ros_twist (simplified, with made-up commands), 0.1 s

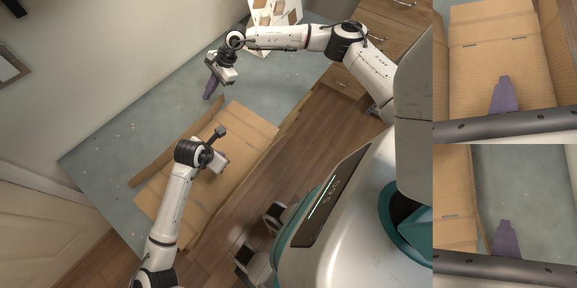R 623 -200 57, 22 36 -91, 96 -26 13, 0. L 419 -50 22, 0 -47 -88, -100 -1 1, 0. Base. Camera 237 179 688, 30 -34 -89, -76 -65 -1

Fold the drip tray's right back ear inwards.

right_twist: {linear: {x: 0.009, y: -0.016, z: -0.037}, angular: {x: 0.00, y: 0.00, z: 0.00}}
right_gripper: {position: 0.000}
left_twist: {linear: {x: 0.000, y: -0.001, z: -0.017}, angular: {x: 0.00, y: 0.00, z: 0.00}}
left_gripper: {position: 0.000}
cmd_vel: {linear: {x: 0.000, y: 0.000}, angular: {z: 0.00}}
